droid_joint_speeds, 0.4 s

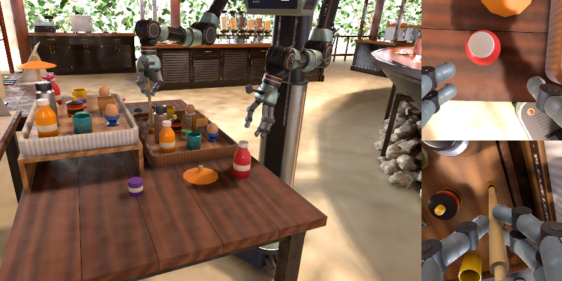R joints 32 2 67 2 -99 45, 589 -258 971, 0 0 -100, 70 -72 0, 1, tips 0 -10 145, 12 9 147, -12 7 147. L joints 13 1 85 10 -82 59, 555 203 921, 26 -16 -95, -51 -86 0, 70, tips 0 44 145, 12 -43 147, -12 -43 147. Torso joints 890. Base. Camera 1414 680 1259, -74 -56 -37, -61 79 3

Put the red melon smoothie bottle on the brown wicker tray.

[0.02, 0.00, -0.06, -0.01, 0.04, 0.00, 1.00, 0.000, 0.000, 0.000, 0.000, 0.000, 0.000, 0.000, 0.000, 0.000, 0.29, -0.05, -0.47, -0.04, 0.18, -0.02, 0.45, 0.000, 0.000, 0.000, 0.000, 0.000, 0.000, 0.000, 0.000, 0.000, 0.000, 0.000, 0.000, 0.000]
